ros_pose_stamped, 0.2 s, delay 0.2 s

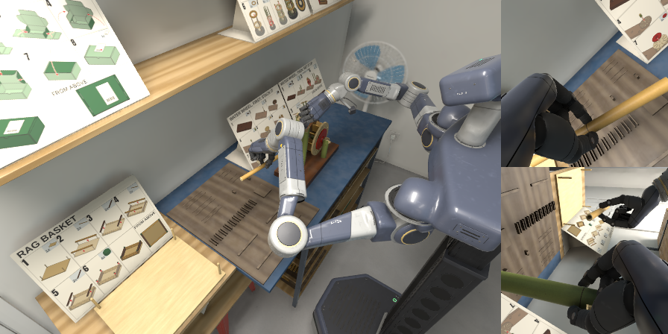R 567 -112 333, 74 16 -66, -21 98 0, 13, tips 16 25 124, 16 63 126, 6 44 67, -10 42 59, -22 41 54. L 552 158 303, 0 0 -100, -98 17 0, 2, tips 15 -34 124, 16 -59 125, 7 -45 64, -10 -42 57, -22 -41 52. Base. Camera 108 788 990, 46 -57 -67, -79 -61 -2
right_pose: {position: {x: 0.5669, y: -0.1118, z: 0.3333}, orientation: {x: -0.098, y: 0.905, z: 0.043, w: 0.413}}
right_gripper: {position: 0.0135}
right_thumb: {thumb_x: 0.0156, thumb_y: 0.0250, thumb_z: 0.1243}
right_index: {index_x: 0.0155, index_y: 0.0631, index_z: 0.1260}
right_middle: {middle_x: 0.0062, middle_y: 0.0439, middle_z: 0.0666}
right_ring: {ring_x: -0.0101, ring_y: 0.0419, ring_z: 0.0591}
right_little: {little_x: -0.0218, little_y: 0.0408, little_z: 0.0535}
left_pose: {position: {x: 0.5524, y: 0.1583, z: 0.3025}, orientation: {x: -0.643, y: 0.766, z: 0.002, w: 0.001}}
left_gripper: {position: 0.0024}
left_thumb: {thumb_x: 0.0152, thumb_y: -0.0345, thumb_z: 0.1241}
left_index: {index_x: 0.0163, index_y: -0.0592, index_z: 0.1250}
left_middle: {middle_x: 0.0066, middle_y: -0.0447, middle_z: 0.0644}
left_ring: {ring_x: -0.0104, ring_y: -0.0416, ring_z: 0.0572}
left_little: {little_x: -0.0219, little_y: -0.0415, little_z: 0.0519}
base: {forward: 0.0000, left: 0.0000, turn_left: 0.000}

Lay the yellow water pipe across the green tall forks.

right_pose: {position: {x: 0.5667, y: -0.1038, z: 0.2811}, orientation: {x: -0.067, y: 0.906, z: 0.044, w: 0.415}}
right_gripper: {position: 0.0000}
right_thumb: {thumb_x: 0.0165, thumb_y: 0.0401, thumb_z: 0.1214}
right_index: {index_x: 0.0176, index_y: 0.0491, index_z: 0.1210}
right_middle: {middle_x: 0.0063, middle_y: 0.0451, middle_z: 0.0636}
right_ring: {ring_x: -0.0102, ring_y: 0.0429, ring_z: 0.0571}
right_little: {little_x: -0.0218, little_y: 0.0418, little_z: 0.0515}
left_pose: {position: {x: 0.5521, y: 0.1578, z: 0.3027}, orientation: {x: -0.643, y: 0.766, z: 0.002, w: 0.001}}
left_gripper: {position: 0.0000}
left_thumb: {thumb_x: 0.0160, thumb_y: -0.0406, thumb_z: 0.1227}
left_index: {index_x: 0.0170, index_y: -0.0539, index_z: 0.1237}
left_ring: {ring_x: -0.0106, ring_y: -0.0418, ring_z: 0.0571}
left_little: {little_x: -0.0212, little_y: -0.0406, little_z: 0.0524}
base: {forward: 0.0000, left: 0.0000, turn_left: -0.001}
